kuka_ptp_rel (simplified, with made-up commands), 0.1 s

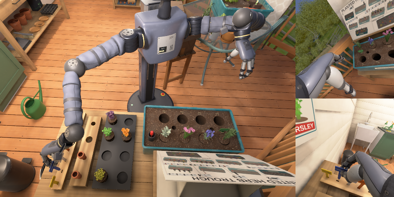R joints 90 74 -106 65 45 -75 131, 498 -766 941, 34 -30 -89, -49 -87 11, 0, tips 15 39 124, 24 52 125, 6 52 124, -10 40 59, -21 39 54. L joints 111 48 -75 115 82 -98 66, 485 169 1191, 0 0 -100, -100 0 0, 96, tips 15 12 123, 21 -106 124, 4 -106 125, -13 -107 122, -28 -104 102. Torso joints 677. Base. Camera 805 -456 1699, -51 26 -82, 41 91 4

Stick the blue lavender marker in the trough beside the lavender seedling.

R: PTP_REL {A1 2.49, A2 1.30, A3 0.67, A4 2.59, A5 -0.59, A6 -2.14, A7 -2.13}
R: GRIP(0.4)
L: PTP_REL {A1 0.03, A2 -0.09, A3 -0.01, A4 -0.18, A5 0.02, A6 -0.02, A7 -0.10}
